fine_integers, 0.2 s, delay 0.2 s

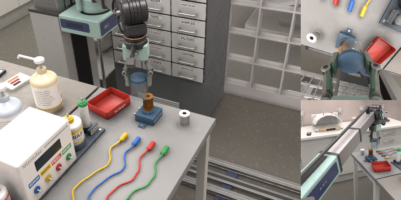R 645 -636 155, 0 0 -100, -92 -39 0, 52. Camera 1161 -1504 812, -39 71 -59, 89 46 -4
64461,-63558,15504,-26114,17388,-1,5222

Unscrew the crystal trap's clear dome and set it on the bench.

60216,-68622,10349,-25527,18349,62,4253
